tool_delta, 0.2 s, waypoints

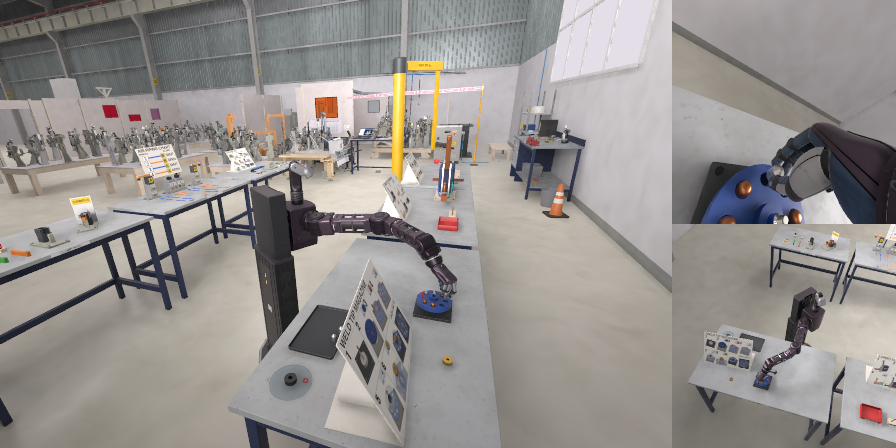R 383 662 1001, 0 100 0, 64 0 -77, 9, tips 13 28 105, 21 49 106, 5 49 105, -9 36 47, -18 35 43. Base. Camera 743, -1 35 94, 100 4 0

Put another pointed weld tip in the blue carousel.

R501501500500500501491t502511497i498491497m499496499r500500500l500500500 B501500501
